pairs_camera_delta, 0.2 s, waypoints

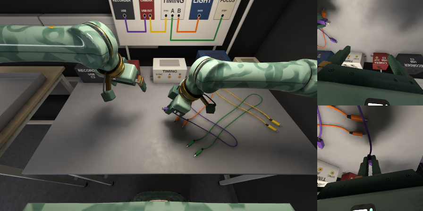R 41 16 464, -39 44 81, -30 77 -57, 11. L -112 -75 446, 10 23 97, -97 -21 15, 110. Base. Head 0 52. Camera 463, 0 -61 -79

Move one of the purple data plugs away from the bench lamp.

R: position x=-27 y=+76 z=+5 rotation rx=-0.3 ry=-13.1 rz=-17.0 grip=-11 | L: position x=+0 y=+1 z=+1 rotation rx=-0.4 ry=-0.1 rz=-0.1 | base forward=+0 left=+0 turn_left=+0.0 | head pan=-0.2 tilt=+0.0
